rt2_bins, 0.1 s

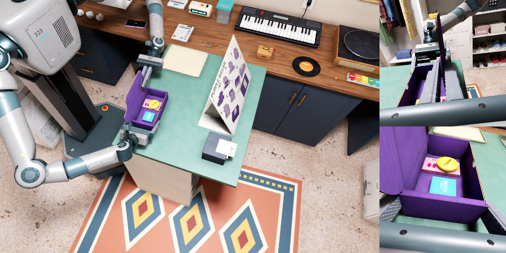R 509 -13 22, -14 90 -42, 99 16 1, 120. L 436 99 141, 16 -97 -16, -99 -17 0, 8. Base. Camera 982 -524 1101, -21 46 -86, 91 42 1

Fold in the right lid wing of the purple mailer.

0 128 128 128 128 128 128 31 127 128 128 128 128 128 246 128 128 128
